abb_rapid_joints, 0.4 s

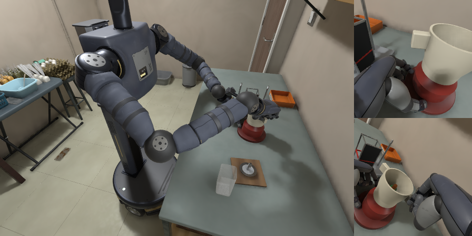R joints 62 21 -61 81 62 -46 -1, 648 34 966, 21 26 -94, 59 74 33, 0, tips 21 44 80, 18 47 124, 6 44 75, -10 40 66, -22 39 60. L joints 42 42 -68 103 2 -56 129, 606 133 845, 45 -55 -70, -78 -62 -1, 47, tips 17 -4 124, 17 -88 126, 6 -45 64, -10 -42 57, -22 -41 52. Torso joints 694. Base. Camera 518 -604 1428, -29 71 -64, 93 37 -2
T_ROB_R: MoveAbsJ [62.3,21.0,-61.0,81.4,62.3,-46.2,-1.4], vmax, fine, tool0;
T_ROB_R: g_MoveTo 0.0;
T_ROB_R: Set_thumb [20.9,44.1,80.3];
T_ROB_R: Set_index [17.7,47.0,124.3];
T_ROB_R: Set_middle [6.4,43.7,74.8];
T_ROB_R: Set_ring [-9.9,40.1,65.8];
T_ROB_R: Set_little [-22.3,38.7,59.9];
T_ROB_L: MoveAbsJ [41.5,41.6,-68.0,103.3,1.8,-56.0,129.1], vmax, fine, tool0;
T_ROB_L: g_MoveTo 47.3;
T_ROB_L: Set_thumb [17.5,-3.9,124.5];
T_ROB_L: Set_index [16.6,-87.7,125.9];
T_ROB_L: Set_middle [6.2,-44.7,64.0];
T_ROB_L: Set_ring [-10.3,-41.7,56.8];
T_ROB_L: Set_little [-21.6,-40.9,51.5];
Set_torso [694.2];
Set_base [0.0,0.0,0.0];

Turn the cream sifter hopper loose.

T_ROB_R: MoveAbsJ [66.4,10.3,-60.9,63.8,66.1,-44.0,-9.7], vmax, fine, tool0;
T_ROB_R: Set_thumb [21.5,44.1,80.7];
T_ROB_R: Set_index [17.3,48.4,124.3];
T_ROB_R: Set_middle [6.4,43.7,74.7];
T_ROB_R: Set_ring [-9.8,40.1,65.7];
T_ROB_R: Set_little [-21.9,38.8,60.1];
T_ROB_L: MoveAbsJ [41.3,40.9,-68.3,102.2,1.7,-55.9,129.1], vmax, fine, tool0;
T_ROB_L: g_MoveTo 43.3;
T_ROB_L: Set_thumb [15.4,-6.5,124.4];
T_ROB_L: Set_index [15.6,-86.4,125.8];
T_ROB_L: Set_middle [6.2,-44.0,67.6];
T_ROB_L: Set_ring [-9.8,-41.0,61.0];
T_ROB_L: Set_little [-21.1,-40.4,54.0];
